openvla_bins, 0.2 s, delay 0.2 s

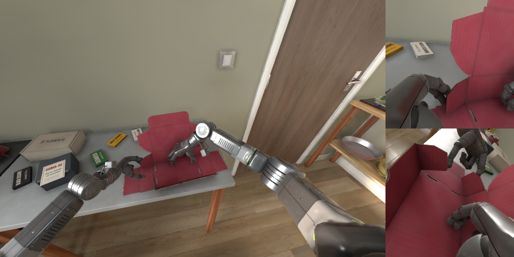R -51 166 704, -2 76 66, -100 4 -8, 80, tips 12 -2 124, 23 93 125, 6 94 125, -10 41 65, -21 40 58. L -232 186 647, 67 40 62, 30 63 -72, 61, tips 15 -9 124, 24 -86 125, 6 -84 125, -10 -40 66, -21 -39 60. Base. Head -14 37. Camera 1390, 1 -77 -63

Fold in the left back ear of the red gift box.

128 128 128 128 128 128 209 128 128 128 128 128 128 128 128 128 128 128 128 128 128 128 150 126 130 128 128 128 160 128 128 128 127 128 128 128 128 128 128 128 128 128 128 128 128 128 128 128 128
